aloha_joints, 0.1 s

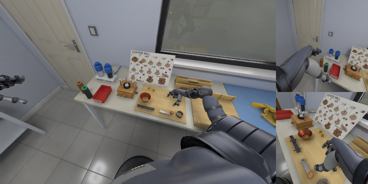R joints -22 35 35 111 68 -70 0, 393 -426 113, 5 42 -91, 99 -11 1, 47, tips 15 4 125, 15 89 126, 6 43 74, -10 40 66, -21 39 59. L joints 21 54 9 115 79 -62 39, 541 296 401, 28 -70 -65, -95 -12 -28, 96, tips 15 12 123, 21 -106 124, 4 -106 125, -13 -107 122, -28 -104 102. Torso joints 784. Base. Head -24 49. Camera 121 -32 673, 60 -27 -75, -41 -91 0
[0.359, 0.950, 0.150, 2.000, 1.377, -1.077, 0.675, 1.00, 0.015, 0.012, 0.123, 0.021, -0.106, 0.124, 0.004, -0.106, 0.125, -0.013, -0.107, 0.122, -0.028, -0.104, 0.102, -0.384, 0.613, 0.602, 1.937, 1.192, -1.214, 0.002, 0.49, 0.015, 0.004, 0.125, 0.015, 0.089, 0.126, 0.006, 0.043, 0.074, -0.010, 0.040, 0.066, -0.021, 0.039, 0.059, 0.784, 0.000, 0.000, 0.000, -0.418, 0.853]

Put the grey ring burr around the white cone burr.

[0.359, 0.951, 0.150, 2.000, 1.376, -1.078, 0.676, 1.00, 0.015, 0.012, 0.123, 0.021, -0.106, 0.124, 0.004, -0.106, 0.125, -0.013, -0.107, 0.122, -0.028, -0.104, 0.102, -0.489, 0.592, 0.721, 1.885, 1.308, -1.227, -0.162, 0.49, 0.015, 0.004, 0.125, 0.015, 0.089, 0.126, 0.006, 0.043, 0.073, -0.010, 0.040, 0.065, -0.021, 0.039, 0.059, 0.784, 0.000, 0.000, 0.000, -0.417, 0.853]
